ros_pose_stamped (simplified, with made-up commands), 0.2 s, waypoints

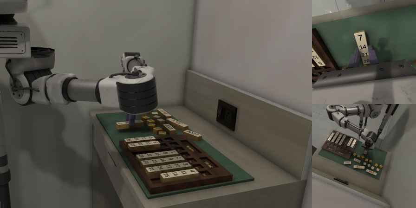R 569 79 46, 0 0 -100, -7 100 0, 24. Camera 240 -971 437, 36 89 -28, 93 -36 5
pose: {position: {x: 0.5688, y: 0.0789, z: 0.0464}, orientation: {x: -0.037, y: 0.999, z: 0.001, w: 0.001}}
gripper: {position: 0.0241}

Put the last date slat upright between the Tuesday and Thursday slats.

pose: {position: {x: 0.5683, y: 0.0692, z: 0.0657}, orientation: {x: 0.031, y: 1.000, z: 0.001, w: 0.001}}
gripper: {position: 0.0152}
